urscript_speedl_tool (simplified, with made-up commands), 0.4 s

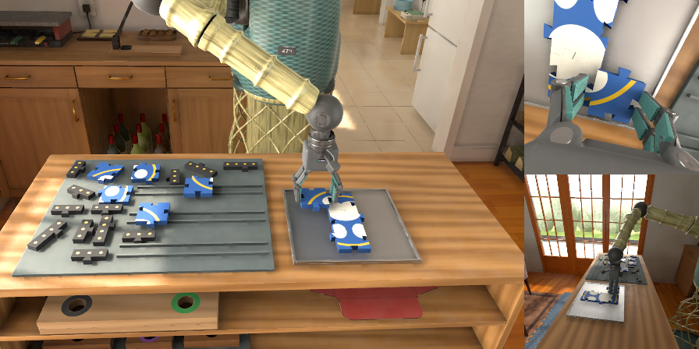R 156 684 991, 0 100 0, -100 0 -5, 82. Base. Camera 725, 1 53 85, 100 -2 0

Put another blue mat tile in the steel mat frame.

speedl(in_tool([0.001, 0.004, 0.005, 0.02, -0.01, 0.02]), a=5)
rq_move(76)
set_base([0.000, 0.000, 0.000])
